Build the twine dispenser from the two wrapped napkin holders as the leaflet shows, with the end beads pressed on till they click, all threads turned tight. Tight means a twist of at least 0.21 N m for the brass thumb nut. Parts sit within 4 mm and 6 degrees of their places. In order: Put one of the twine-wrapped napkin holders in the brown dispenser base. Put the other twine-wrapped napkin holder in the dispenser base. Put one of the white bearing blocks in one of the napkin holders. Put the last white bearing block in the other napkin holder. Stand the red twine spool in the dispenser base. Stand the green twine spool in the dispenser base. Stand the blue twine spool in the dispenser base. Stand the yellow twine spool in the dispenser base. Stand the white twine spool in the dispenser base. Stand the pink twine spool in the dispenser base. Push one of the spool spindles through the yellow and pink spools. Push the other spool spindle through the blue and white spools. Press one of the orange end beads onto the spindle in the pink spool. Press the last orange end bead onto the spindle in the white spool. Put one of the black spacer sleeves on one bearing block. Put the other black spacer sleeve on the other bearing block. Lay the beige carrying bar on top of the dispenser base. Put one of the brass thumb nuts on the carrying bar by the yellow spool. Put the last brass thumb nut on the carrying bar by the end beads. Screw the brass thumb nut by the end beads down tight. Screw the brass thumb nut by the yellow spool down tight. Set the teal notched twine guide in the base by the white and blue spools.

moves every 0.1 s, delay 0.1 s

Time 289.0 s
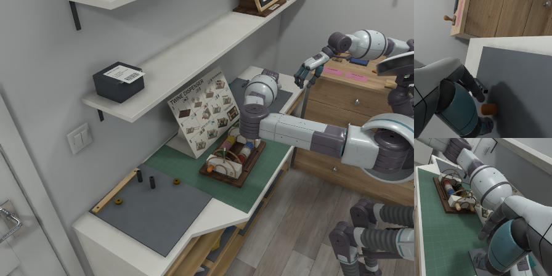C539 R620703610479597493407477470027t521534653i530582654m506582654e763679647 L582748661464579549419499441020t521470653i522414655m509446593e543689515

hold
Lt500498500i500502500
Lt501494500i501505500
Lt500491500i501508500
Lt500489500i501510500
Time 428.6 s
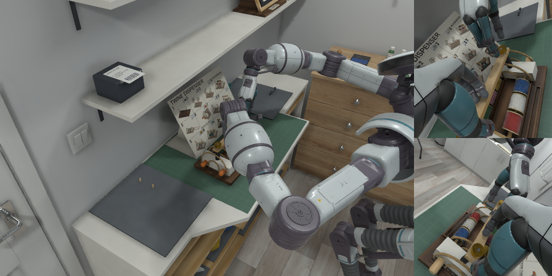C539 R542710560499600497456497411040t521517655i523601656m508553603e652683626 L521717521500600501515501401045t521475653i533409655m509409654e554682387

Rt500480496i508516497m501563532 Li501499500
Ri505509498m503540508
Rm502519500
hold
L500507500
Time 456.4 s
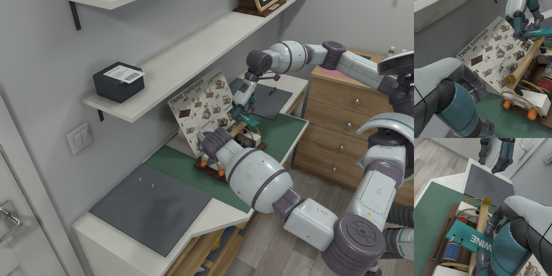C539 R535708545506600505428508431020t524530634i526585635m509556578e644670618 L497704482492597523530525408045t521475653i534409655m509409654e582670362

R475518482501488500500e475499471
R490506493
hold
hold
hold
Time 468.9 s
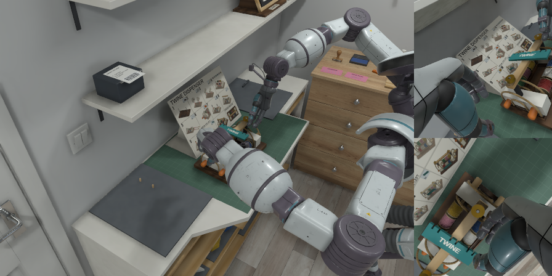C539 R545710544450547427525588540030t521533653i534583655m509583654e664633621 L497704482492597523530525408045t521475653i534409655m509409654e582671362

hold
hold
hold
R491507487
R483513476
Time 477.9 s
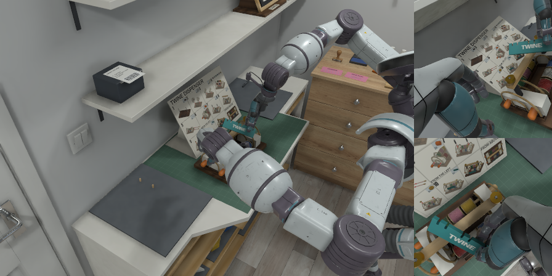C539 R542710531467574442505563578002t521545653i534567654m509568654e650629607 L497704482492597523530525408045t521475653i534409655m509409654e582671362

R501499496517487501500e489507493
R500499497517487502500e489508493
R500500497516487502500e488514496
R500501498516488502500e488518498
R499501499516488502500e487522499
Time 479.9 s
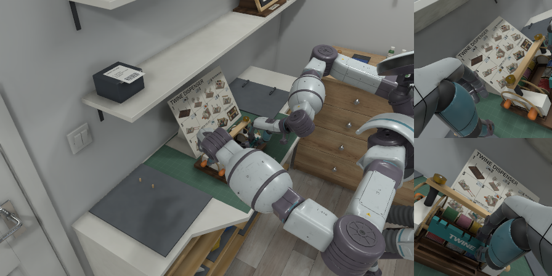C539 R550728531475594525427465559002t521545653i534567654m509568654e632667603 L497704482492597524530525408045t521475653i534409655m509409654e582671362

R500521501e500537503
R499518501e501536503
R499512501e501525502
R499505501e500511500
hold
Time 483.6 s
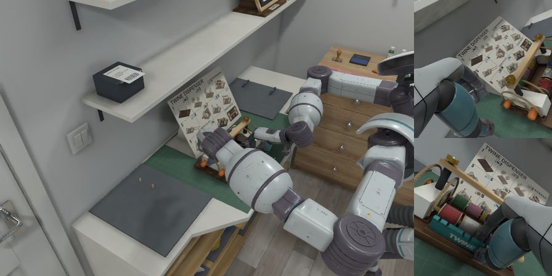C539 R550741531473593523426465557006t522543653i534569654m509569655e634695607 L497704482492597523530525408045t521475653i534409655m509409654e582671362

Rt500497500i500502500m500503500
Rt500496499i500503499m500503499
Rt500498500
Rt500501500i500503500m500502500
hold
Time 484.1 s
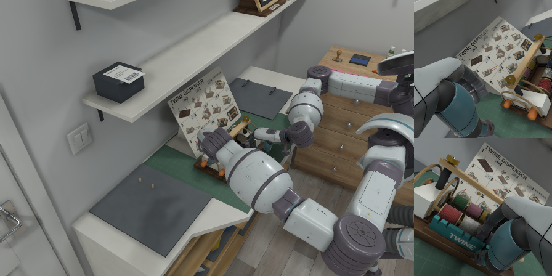C539 R550741531473593523426465557012t522540653i534572654m509573654e634695607 L497704482492597523530525408045t521475653i534409655m509409654e582671362

hold
hold
hold
R501500499
hold
hold
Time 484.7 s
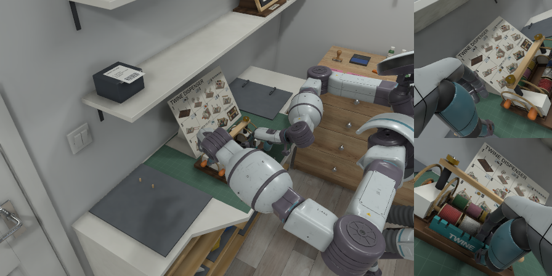C539 R551741530473594523426465557012t522541653i534574654m509574654e634695607 L497704482492597523530525408045t521475653i534409655m509409654e582671362

hold
R500496500
R500490500
R501485499m499500500
R503481498e499489500
R506475497e498485499
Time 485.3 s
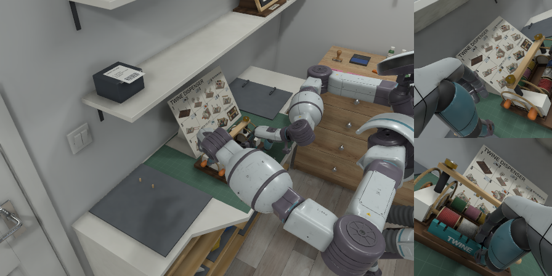C539 R551737530473594523426465557012t522541653i534574654m509574654e634694607 L497704482492597524530525408045t521475653i534409655m509409654e582671362

R510469498e500479502
R521466505e507459511
R531464513e516436518
R539463520e526419521
R541463522e533415519 Le500498500
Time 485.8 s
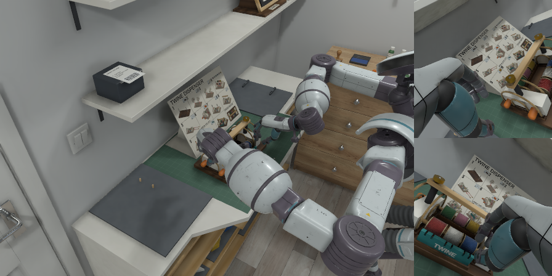C539 R559723532472593523426464557012t522541653i534574654m509574654e636677611 L497705482492597524530525408045t521475653i534409655m509409654e582671362

R542463523e540417516
R539466521e539440515
R526477514
hold
hold
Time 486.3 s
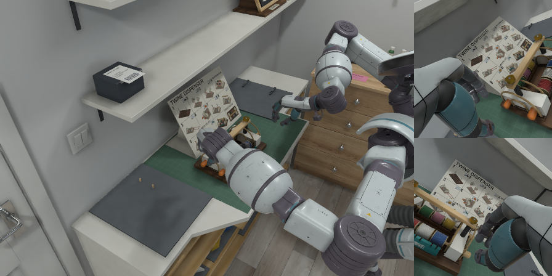C539 R577706541471593523426463557012t522541653i534574654m509574654e653645619 L497704482492597524530525408045t521475653i534409655m509409654e582671362

hold
hold
Rt500496500i500504500m501504500
Rt500493500i500508500m501508500
Rt500490500i500511500m500510500
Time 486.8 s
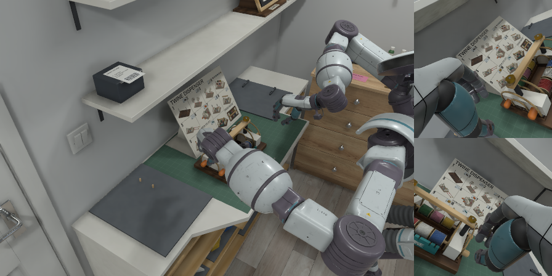C539 R578706541473593523426465557014t522540653i534575654m509575654e653645619 L497704482492597524530525408045t521475653i534409655m509409654e582671362

Rt500489500i500511500m500511500
Rt500489500i500511500m500511500
Rt500492500
hold
hold
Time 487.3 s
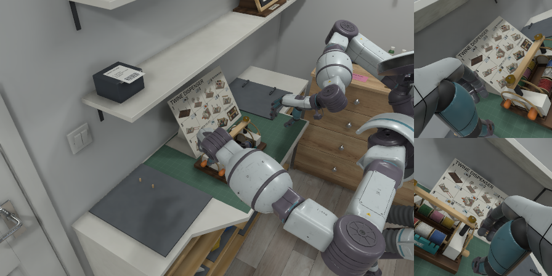C539 R578706541473593523426465557046t521525653i534592654m509592654e653645619 L497704482492597524530525408045t521475653i534409655m509409654e582671362

hold
hold
hold
hold
hold
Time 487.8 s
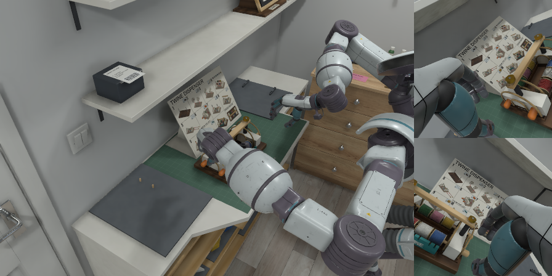C539 R578706541473593523426465557049t521523653i534593654m509593654e653645619 L497704482492597523530525408045t521475653i534409655m509409654e582671362

hold
hold
hold
hold
hold
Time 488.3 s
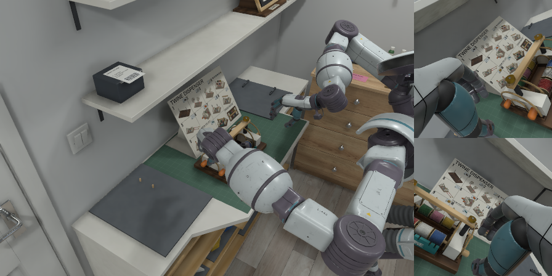C539 R578706541473593523426465557049t521523653i534593654m509593654e653645619 L497704482492597523530525408045t521475653i534409655m509409654e582671362

done
